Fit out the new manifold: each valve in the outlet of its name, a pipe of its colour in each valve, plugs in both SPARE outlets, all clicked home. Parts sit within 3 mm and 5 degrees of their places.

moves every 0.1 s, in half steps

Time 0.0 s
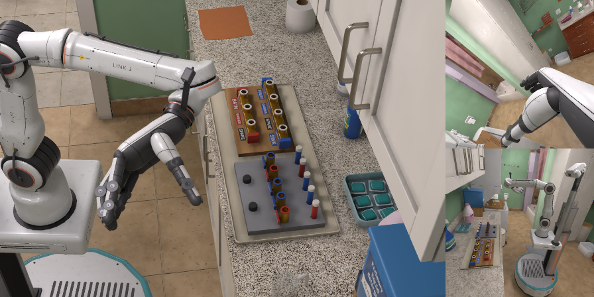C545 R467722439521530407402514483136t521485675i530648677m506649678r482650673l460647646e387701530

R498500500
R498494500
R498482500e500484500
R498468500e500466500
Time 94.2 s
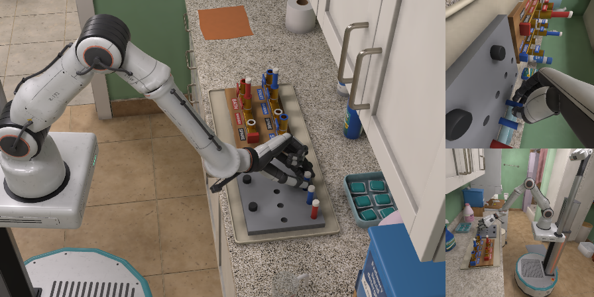C545 R555818543582555482521500598010t521550678i534582679m509581679r486557594l470555584e437696527

R498494498t501511496i499494497m500495497r500500498l500500499
R498480498t502521492i498490496m500492495r500500496l500500496
R498458502t503527490i497487495m499489494r500500496l501501496
R494436524t503525491m499489495r500500496l501501496
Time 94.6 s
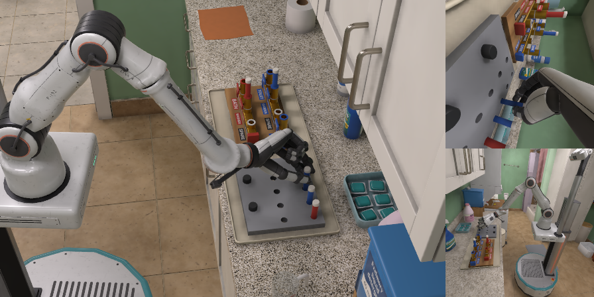C545 R555812544582555482521500598008t521552676i534582678m509581678r486557590l470556580e434693527

R490422548r500500496l501501496
R484424572r500500496
R482432584r500501496l500501497
R480440592r500501496l500501497
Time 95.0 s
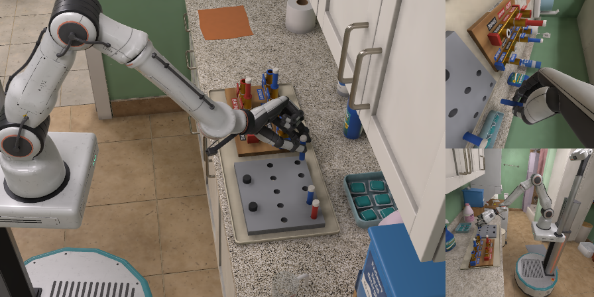C545 R552797560581555482521500598008t521552676i534582678m509581678r486557585l470557576e423685534

R479444594
R479448598r499501496l500501497
R480450596502498502500
R477450600
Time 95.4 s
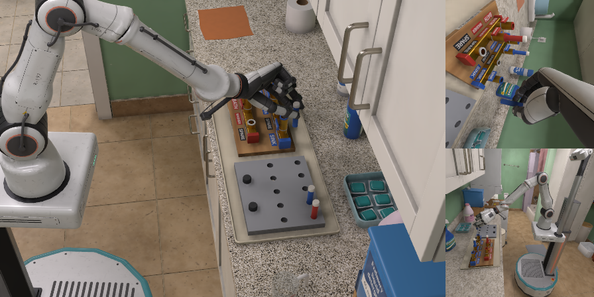C545 R548786581581556482521500598008t521552676i534582678m509581678r486558581l469559573e414681540

R477454598r500502499l500501499
R477456598
R477460598500498502500
R480464592r499502499
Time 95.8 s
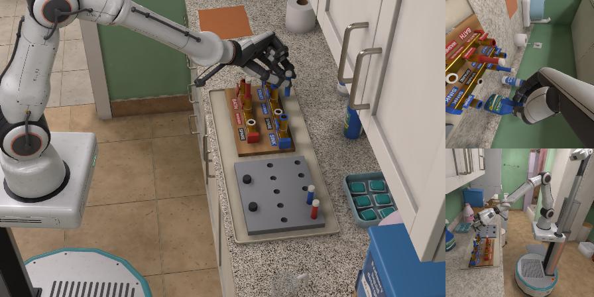C545 R544777603580557482521501598008t521552676i534582678m509581678r486560580l469559572e409680546

R482470584
R482478574502500500500
R484484562
R486488550
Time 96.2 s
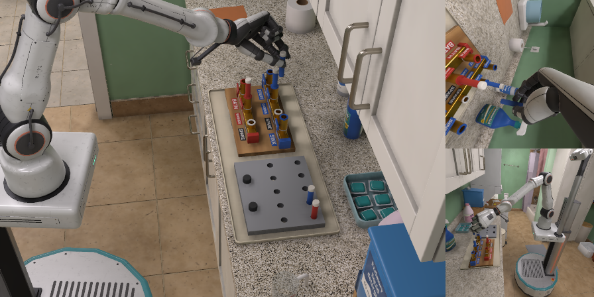C545 R541773618580557482521501598008t521552676i534582678m509581678r485561579l469560572e408680550

R488488548
R486490552
R486496556
R486500558
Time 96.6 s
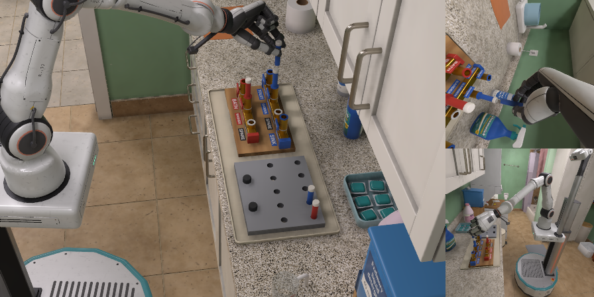C545 R538772630580557482521501598008t521552676i534582678m509581678r485561579l469560572e409682554

R486500558
R484520560500498502500
R486552562
R490572546
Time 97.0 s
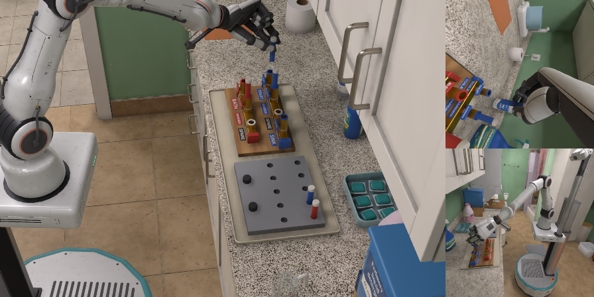C545 R536781643579558482521502598008t521552676i534582678m509581678r485561579l469560572e413686562

R494568522
R496548506502500498500
R496526500
R496506498
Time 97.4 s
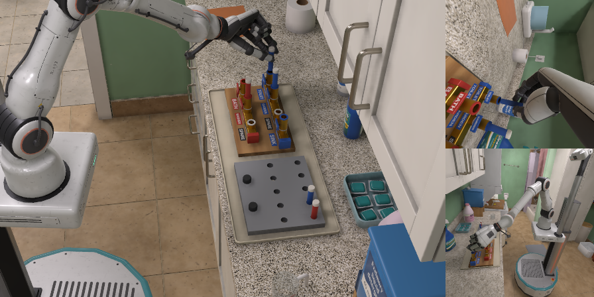C545 R535790645580558482521501598008t521552676i534582678m509581678r485561579l469560572e417690567

R498500496
hold
hold
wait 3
R498496496
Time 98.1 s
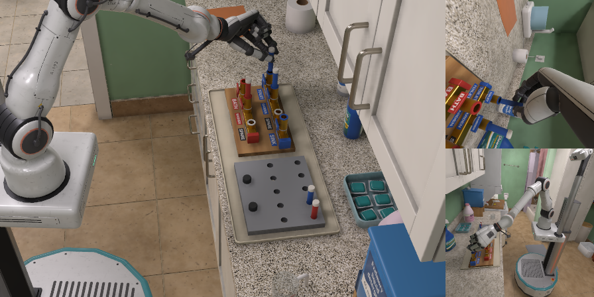C545 R535790645580558482521501598008t521552676i534582678m509581678r485561579l469560572e417690567

hold
hold
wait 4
R498502498
R498506500
